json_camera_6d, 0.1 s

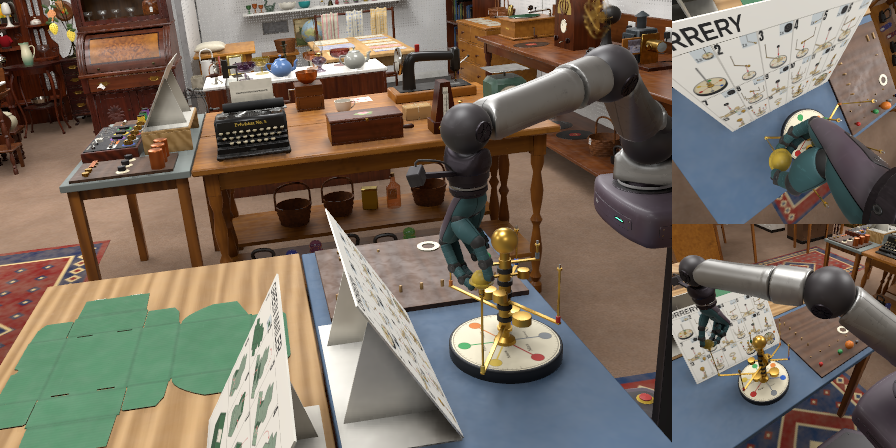R 227 84 1096, 41 89 -17, -36 33 87, 24, tips 15 26 125, 24 64 126, 6 65 125, -10 43 57, -21 42 52. Base. Camera 736, -9 -93 -36
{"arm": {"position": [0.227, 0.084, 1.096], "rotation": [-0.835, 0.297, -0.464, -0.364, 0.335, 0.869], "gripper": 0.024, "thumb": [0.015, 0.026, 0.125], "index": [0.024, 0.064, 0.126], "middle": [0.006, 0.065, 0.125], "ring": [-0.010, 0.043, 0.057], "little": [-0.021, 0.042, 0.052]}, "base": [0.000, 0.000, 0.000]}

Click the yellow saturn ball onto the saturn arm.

{"arm": {"position": [0.227, 0.085, 1.096], "rotation": [-0.835, 0.297, -0.464, -0.364, 0.334, 0.869], "gripper": 0.010, "thumb": [0.017, 0.033, 0.123], "index": [0.023, 0.061, 0.125], "middle": [0.006, 0.062, 0.124], "ring": [-0.010, 0.043, 0.057], "little": [-0.021, 0.042, 0.052]}, "base": [0.000, 0.000, 0.000]}
